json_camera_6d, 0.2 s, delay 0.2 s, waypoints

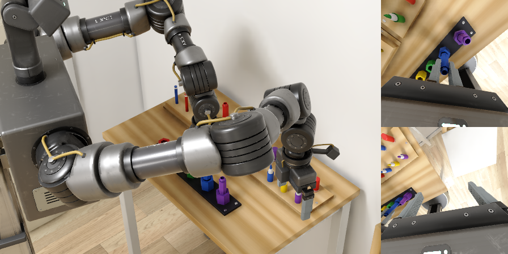R 245 168 1515, 5 77 63, 35 58 -73, 110. L 44 95 1779, 5 77 64, -38 60 -70, 19. Base. Camera 1316, -5 -77 -64
{"right": {"position": [0.245, 0.168, 1.515], "rotation": [0.935, -0.257, 0.245, 0.352, 0.582, -0.733], "gripper": 0.110}, "left": {"position": [0.044, 0.095, 1.779], "rotation": [0.925, 0.207, -0.317, -0.376, 0.603, -0.704], "gripper": 0.019}, "base": [0.000, 0.000, 0.000]}

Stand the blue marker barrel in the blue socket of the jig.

{"right": {"position": [0.245, 0.168, 1.515], "rotation": [0.935, -0.257, 0.245, 0.352, 0.582, -0.733], "gripper": 0.110}, "left": {"position": [0.047, 0.121, 1.800], "rotation": [0.925, 0.205, -0.320, -0.377, 0.601, -0.705], "gripper": 0.012}, "base": [0.000, 0.000, 0.000]}
